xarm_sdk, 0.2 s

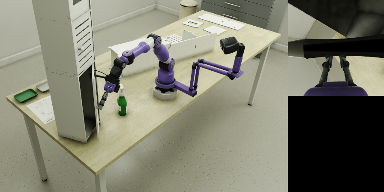R 511 32 211, 60 1 -80, -57 -70 -43, 17. Camera 1178 879 1043, -61 -54 -59, -68 74 2
arm.set_servo_cartesian([511.3, 31.7, 210.6, -151.6, -24.6, -51.9])
arm.set_gripper_position(177)

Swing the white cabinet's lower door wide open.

arm.set_servo_cartesian([495.5, 37.9, 210.6, -153.5, -25.2, -42.1])
arm.set_gripper_position(147)
